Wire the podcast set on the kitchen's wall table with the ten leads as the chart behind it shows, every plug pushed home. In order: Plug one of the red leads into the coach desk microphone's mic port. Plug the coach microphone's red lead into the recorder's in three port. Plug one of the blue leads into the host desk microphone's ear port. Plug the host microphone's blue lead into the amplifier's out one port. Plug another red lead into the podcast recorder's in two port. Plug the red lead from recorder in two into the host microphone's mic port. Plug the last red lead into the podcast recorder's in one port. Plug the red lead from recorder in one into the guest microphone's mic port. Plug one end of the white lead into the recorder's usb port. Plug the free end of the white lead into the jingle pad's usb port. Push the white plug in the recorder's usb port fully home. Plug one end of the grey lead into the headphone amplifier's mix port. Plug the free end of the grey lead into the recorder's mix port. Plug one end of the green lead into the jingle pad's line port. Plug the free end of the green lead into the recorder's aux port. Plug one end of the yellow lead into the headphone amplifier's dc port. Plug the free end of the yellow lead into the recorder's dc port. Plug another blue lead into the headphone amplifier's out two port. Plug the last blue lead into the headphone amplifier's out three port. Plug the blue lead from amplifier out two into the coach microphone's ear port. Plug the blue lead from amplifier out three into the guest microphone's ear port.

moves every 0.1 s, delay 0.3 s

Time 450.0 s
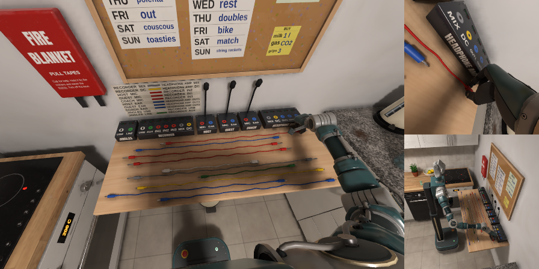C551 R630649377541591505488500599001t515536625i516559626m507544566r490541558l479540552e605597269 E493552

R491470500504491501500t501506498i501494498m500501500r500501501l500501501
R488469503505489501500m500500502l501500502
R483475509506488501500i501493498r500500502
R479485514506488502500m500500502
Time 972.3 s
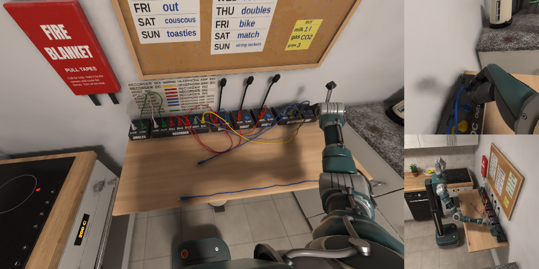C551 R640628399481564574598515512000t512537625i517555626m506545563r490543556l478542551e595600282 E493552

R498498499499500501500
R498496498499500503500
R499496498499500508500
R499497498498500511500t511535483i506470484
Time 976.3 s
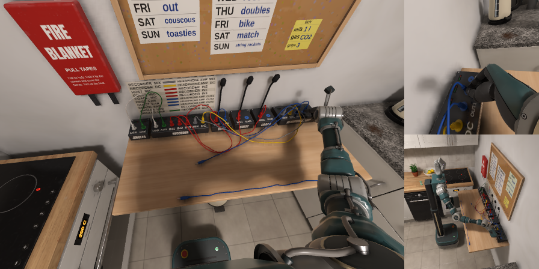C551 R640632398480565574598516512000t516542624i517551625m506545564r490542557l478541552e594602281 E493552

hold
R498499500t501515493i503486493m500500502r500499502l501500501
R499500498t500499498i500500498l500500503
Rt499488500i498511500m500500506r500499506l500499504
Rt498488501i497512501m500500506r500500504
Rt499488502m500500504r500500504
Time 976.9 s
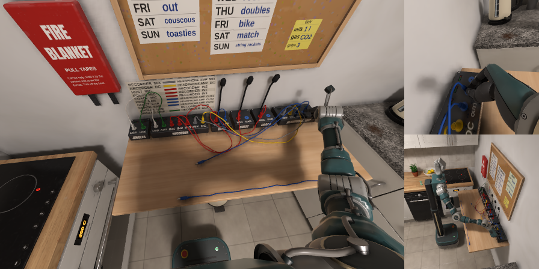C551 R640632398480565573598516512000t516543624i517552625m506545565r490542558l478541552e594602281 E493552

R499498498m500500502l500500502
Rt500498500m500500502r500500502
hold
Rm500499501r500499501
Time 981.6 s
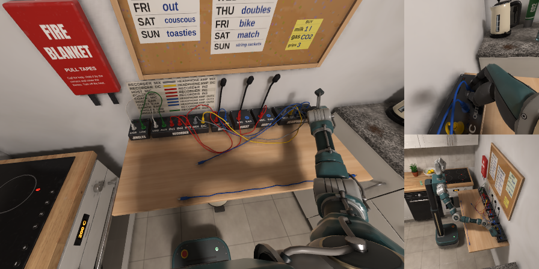C551 R640632399492564576599498513000t516536624i516556625m507545563r490542556l478541551e592605280 E493552

R498513499
R498512499
R498507499t500528487r500501499
R499501499
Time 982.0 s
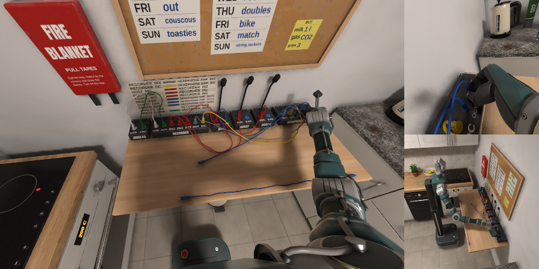C551 R640633400492564577599497513000t517536624i516556625m507545563r490542556l478541551e592605281 E493552

R499501499
hold
hold
Rt501515495i503485494
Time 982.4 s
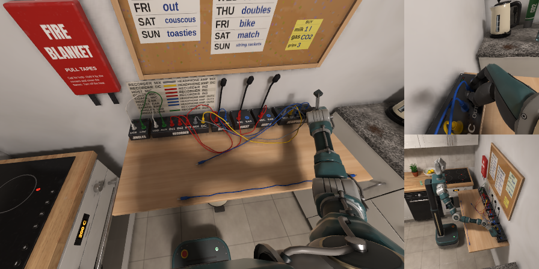C551 R640633399492565576599497513000t516535624i516555625m507545563r490543556l478541551e592605280 E493552

Rt500499500i500499500
Ri500501500
Rt499499500i499502500
R498501499t499499500
Rt499498500i499502500
hold
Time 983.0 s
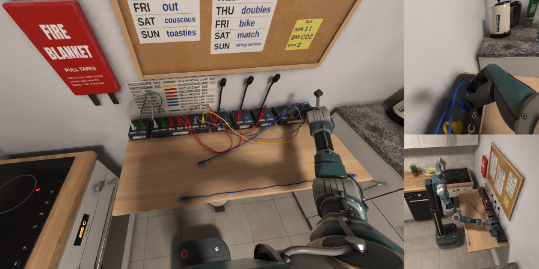C551 R639634399492565576599497512004t516533624i516557625m507545563r490543556l478541551e592605280 E493552

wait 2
R499498498t500501500i500502500m500498503r500498504l500499502
R499497495m500499504r500499504l501498505
R500495492i500502500m500499508r500498507l500499504
R501491486m500500505
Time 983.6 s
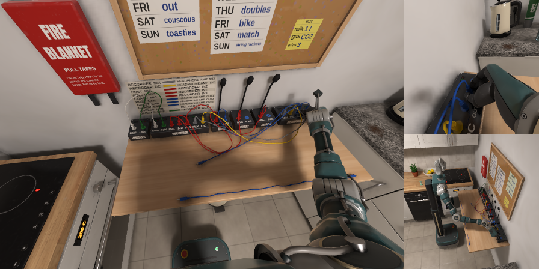C551 R639634399492565576599497513006t515531624i516559625m507545563r490542556l478541551e592605279 E493552

R502486480i500501500r500500504l500500502
R503482475500498498500m500500502r500500502e519497475
R503480472498495496500r500500502e524491471
R504479471496491494500m500500502r500500502l500500502
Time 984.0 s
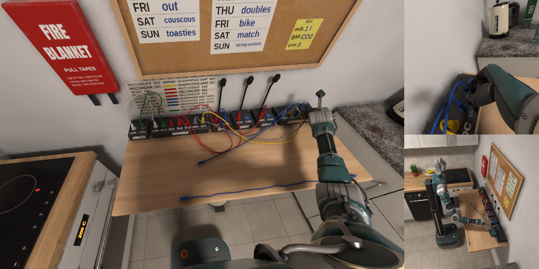C551 R640631394492565576599497512006t516532624i516562625m507544570r490540563l478540556e594606274 E493552

R505480472494488493500m499500502r500500502
R505481472492486491500m499500502
R506482472492485490500m500500502l501500501
R505483472492484490500
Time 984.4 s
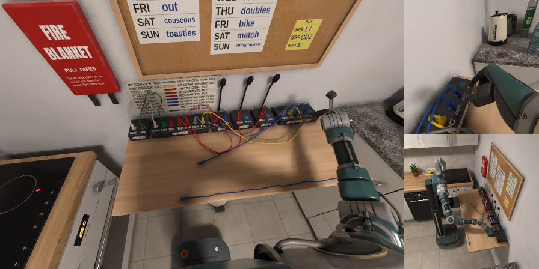C551 R641624383489569571597491523006t516532624i516562625m507543572r490541566l478540558e605601261 E493552

R505485471492484491500
R505488471492484491500l500499501
R504492470492484490500
R504495469492484490500
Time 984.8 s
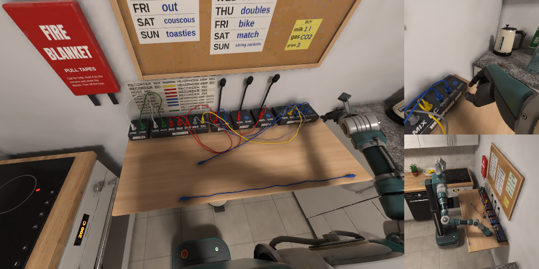C551 R644618371486579560588482545006t516532624i516562625m507543574r490540566l479540559e616588248 E493552

R505497468491485490500
R505497468492485490500
R505498468492485490500
R505499468491484490500
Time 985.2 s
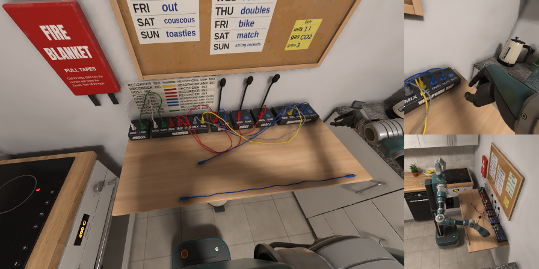C551 R646616359485587547572477565006t516532624i516562625m507543574r490540566l478539560e621577237 E493552

R505499468491484490500
R504499469492485491500
R504500468492485491500e495510485
R504500468491484490500e495510487
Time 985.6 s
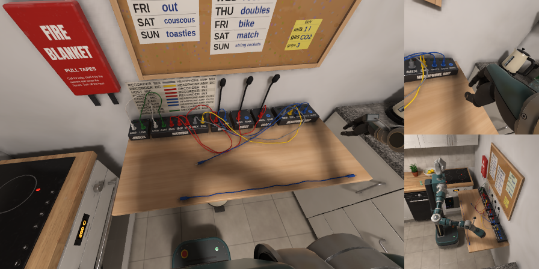C551 R648616348488593535556477580006t516532624i516562625m507543574r490540566l478539560e621576231 E493552

R504502469491484490500
R504505470491485490500e495507490
R504509471492485490500e493513492
R503512472492485490500
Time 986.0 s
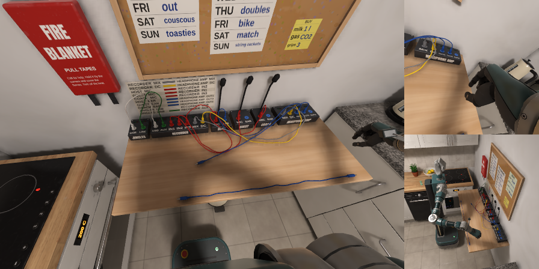C551 R651616333496598521531481593006t516532624i516562625m507543574r490540566l478539560e618579222 E493552

R503515472491484491500
R503516473491485491500e496505493
R503517474492486491500e494511495
R502519478493488492500e494511495
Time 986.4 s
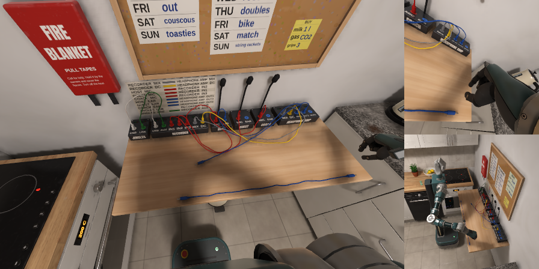C551 R653621321506599510508489599006t516532624i516562625m507543574r490540566l478539560e616583218 E493552

R501522484495491494500
R500522490497494496500
R499518496
R499511499
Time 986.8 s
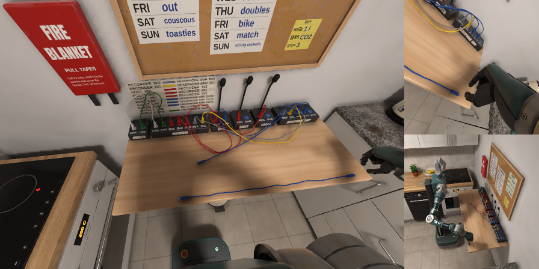C551 R655629312516599503490499599006t516532624i516562625m507543574r490540566l478539560e613586215 E493552

hold
hold
hold
hold
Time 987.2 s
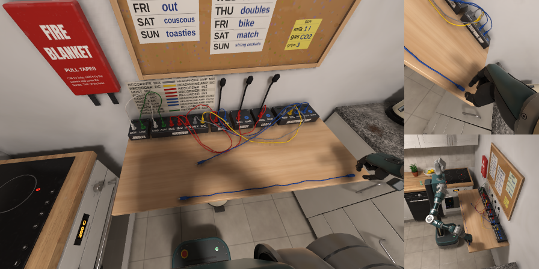C551 R655634311518598502488500599006t516532624i516562625m507543574r490540566l478539560e612588214 E493552

hold
hold
R498500500
R498500501
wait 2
R499500500
hold
R499501500
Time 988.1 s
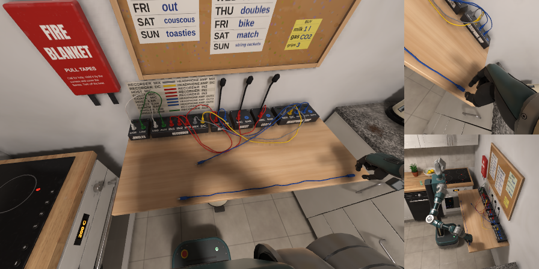C551 R655634311518598503488500599006t516532624i516562625m507543574r490540566l478539560e613588215 E493552

R497506502
R496512504499500500500
R495517505499499500500
R496519505
R497517503
R498512501
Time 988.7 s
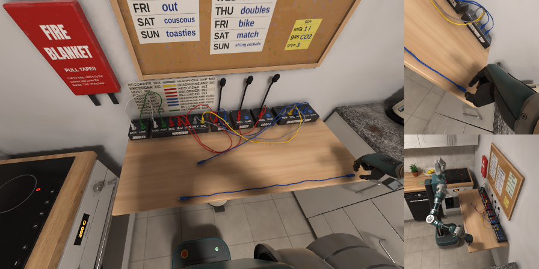C551 R655637312517598502488500599006t516532624i516562625m507543574r490540566l478539560e613588215 E493552

R498507499
R498505499
hold
hold
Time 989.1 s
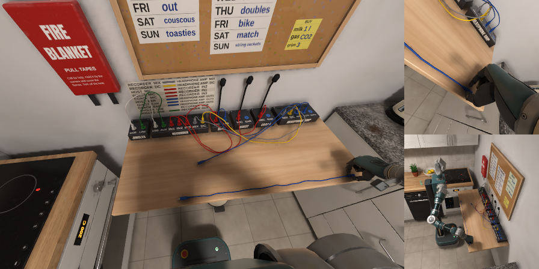C551 R654644314517598502487500599006t516532624i516562625m507543574r490540566l478539560e612590217 E493552

R499502499
Ri499501500
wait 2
Rt499504500i500497500
Rt500504500
hold
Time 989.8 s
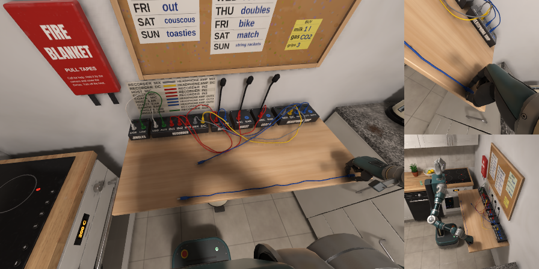C551 R654645314518598502487500599006t515532624i515562625m507543574r490540566l478539560e612591217 E493552

Rt500504500i500496500
Ri501496500
Rt500499500i500497500
Rt501503499i501496499m500500499r500500499l501500499
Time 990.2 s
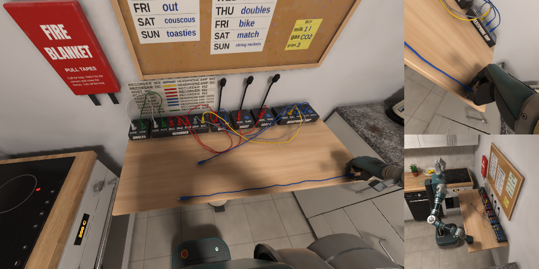C551 R654645314517598503487500599001t515536624i516560625m507543574r490540566l478539560e612591217 E493552

Rt501507498i501492497m500500497r500500497l501500497
Rt501508498
Rt501509497i502491497m500500497r500500497
Rm500500497r500500497l501501497
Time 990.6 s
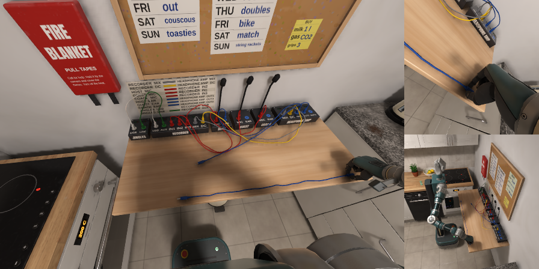C551 R654645314518598503487500599000t515536624i516559626m507544573r490540565l479539559e612591217 E493552

Rm500500497
Rt500507498m500500497r500500497
Ri501491497m500500497r500500497l500500498
R499500498
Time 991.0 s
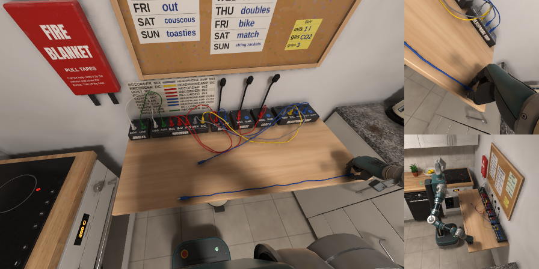C551 R654645314518598503487500599000t515537624i516559625m507544569r490540562l479540555e612591217 E493552

R498497498m500500497r500501497l500500498
R498493500
R496486504500499500500t501508498m500500497r500501498l500501498
R493478509501498501500e506491505
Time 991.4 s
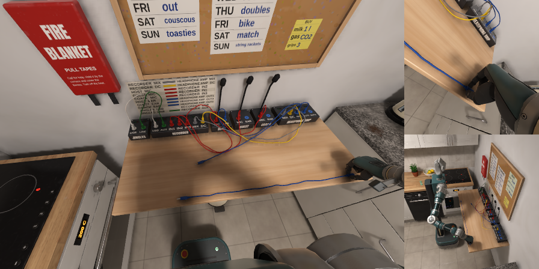C551 R654644313517598502487500599000t515537624i516558625m507544566r490540559l479540553e612591217 E493552

R490472514502498501500
R487469519503497501500m500501499r500501499l500501499
R484473524503496501500
R481479529503496501500
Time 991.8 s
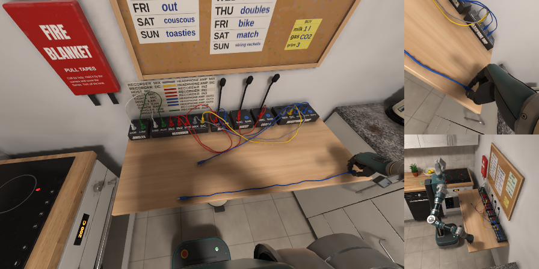C551 R652638316517599503485499599000t515537624i516558625m507544564r490541557l478541551e613589217 E493552

R479488532503496501500r499501499
R477495534503496501500
R476499535503496501500e507491524
R476499536503496501500e507489525
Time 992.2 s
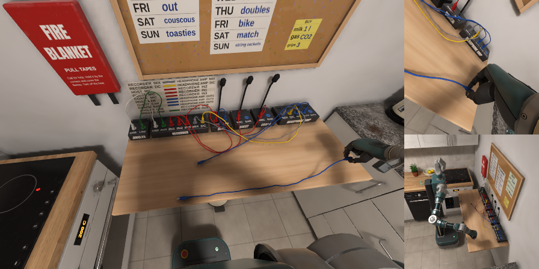C551 R646629326515599508480495598000t515537624i516558625m507545563r490542556l478541551e616586222 E493552

R476499536504496501500e506490527
R476499536504496501500e505490528
R475499536504496501500
R475499536504496501500
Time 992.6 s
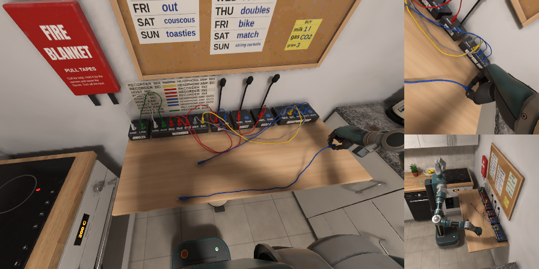C551 R636628343513598513474491596000t515537624i516558625m507545563r490543556l478541550e619582234 E493552

R476500536504496501500
R477499535503496501500
R476499535503496501500
R475499535504496501500
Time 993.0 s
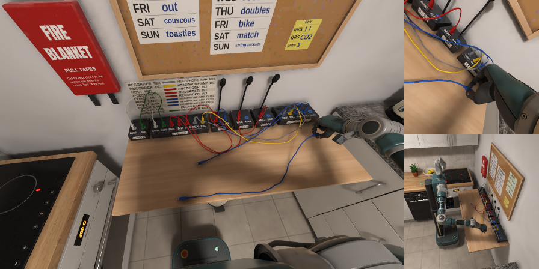C551 R627629356511598517470487594000t515537624i516558625m507545563r490543556l478541550e620578243 E493552

R474500535504496501500
R475499535504496501500
R477501532503497501500
R480504527503497500500
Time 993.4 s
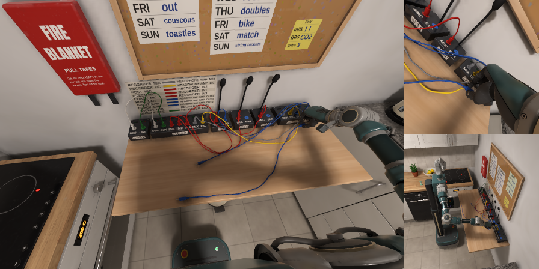C551 R617629373508597522464482592000t515537624i516558625m507545563r490543556l478541550e616583259 E493552

R486506519502498500500
R491506510
R496504503501500500500
R498502500
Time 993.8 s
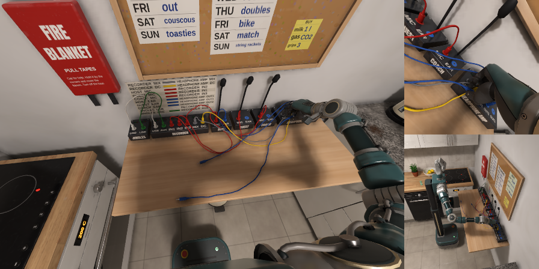C551 R610630384507596526461479589000t515537624i516558625m507545563r490543556l478541550e610588268 E493552

hold
hold
hold
hold
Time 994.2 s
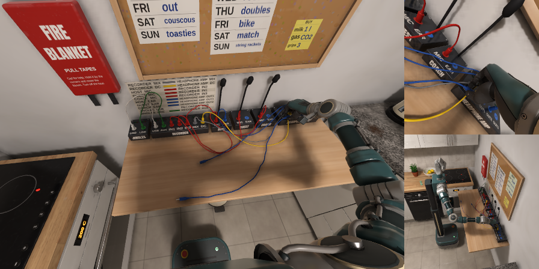C551 R609632386506596527460478589000t515537624i516558625m507545563r490543556l478541550e608591271 E493552

hold
R499499498
R499499497
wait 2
Rt501507498i501493498
Rt501504499i501496499m500500501r500500501l501500501
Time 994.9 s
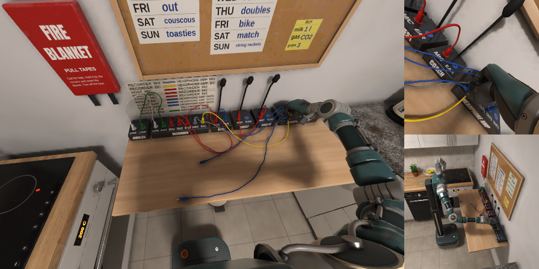C551 R609632386506596527460478589000t515537624i516558625m507545563r490543556l478541550e608591271 E493552

Rm500499503r500499503l501499503
R498503499500501499500m500499504
R497506499500502499500t500504499r500499503l500499503
R497508499
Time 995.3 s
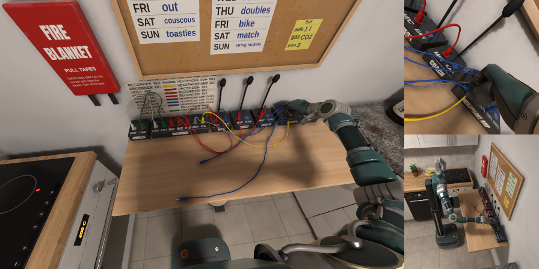C551 R609632386506596527460478589000t515537624i516558625m507545563r490542556l478541551e608591270 E493552

R499506499m499500501
R499505498502501497500i500496499r500500501
R498505498503502493500m500500502l501500501
R497505498505503487500t500503499r500500501
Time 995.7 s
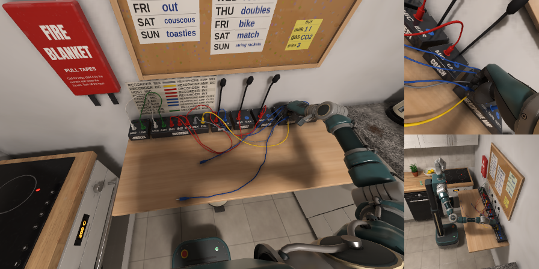C551 R609634386508596527462478590000t515536624i516558625m507544567r490541560l478540554e608592271 E493552

R496505498506504483500r500500501
R495505497507504482500
R495504497507504481500m500500501r500500501l500500501
R496504498508504481500
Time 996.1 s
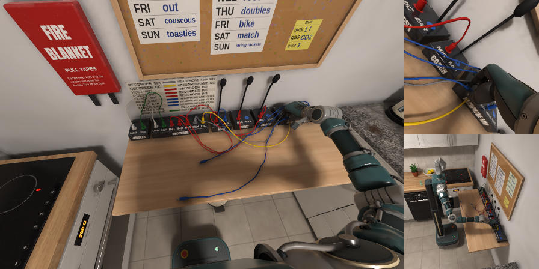C551 R609635386523592533462478590000t514536624i516559626m507544569r490541561l479540555e609592267 E493552

R496504498508505481500
R496504497507505483500
R497503497506504485500
Ri501496499
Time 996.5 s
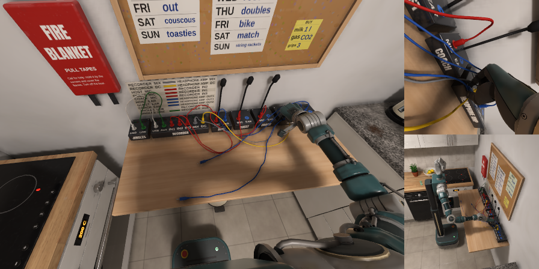C551 R608635386544581539461478589000t514536624i516559626m507544569r490541562l478540556e607597264 E493552

R499502498501501496500
hold
hold
R500499499t502505499i501494499
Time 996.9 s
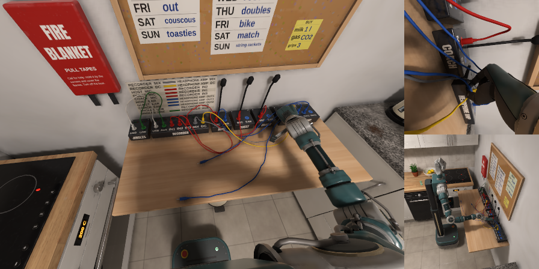C551 R608636386558569542462478590000t514536624i516559626m507544570r490541562l478540556e601606262 E493552

R500497498t502509497i502490497m500500499r500500499l501500499
R499493497t502512496i502487495m500500497r500500497l500501498
R499488495t501511497i501488496l501501498
R500483488t501507498i500493498m500500497r500501497l500501498
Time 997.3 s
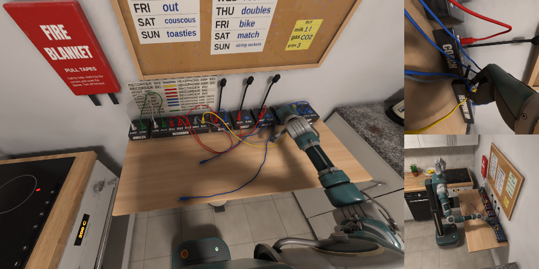C551 R608635386559569542462478590000t515536624i516559626m507544569r490541562l478540556e601606262 E493552

R502479481500499500500t501506498i501494498
R503477474i501494498r500500499
R503475470t501507498i501493498
R503476469r500500501
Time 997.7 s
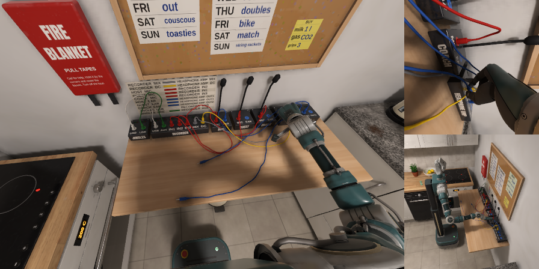C551 R608631382559569542462478590000t514536624i516558626m507544566r490542559l479541553e603604260 E493552

R502477471t501508498i501492498
R502483478t501509498i501491497m500501499r500501499l500500499
R501488485t502511497i502489496m500501498
R500494492t502509497i502491497r500501498l500500498
